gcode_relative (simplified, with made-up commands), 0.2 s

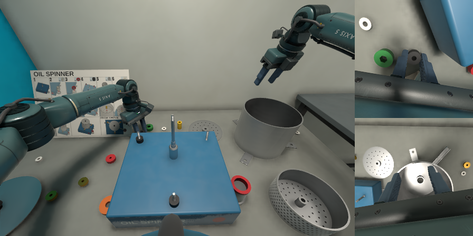R 629 -358 257, 29 7 -95, 25 -97 1, 56. L 589 141 38, -11 -13 -99, -76 65 -1, 24. Base. Head -2 38. Camera 116 -3 485, 79 -3 -62, -3 -100 0

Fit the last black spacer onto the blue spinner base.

T1 G91 G1 X-14.4 Y-30.1 Z-9.1 A-1.1 B4.7 C-0.4 S30.1
T2 G91 G1 X-1.9 Y-3.9 Z39.8 A0.0 B-0.1 C-1.3 S16.5
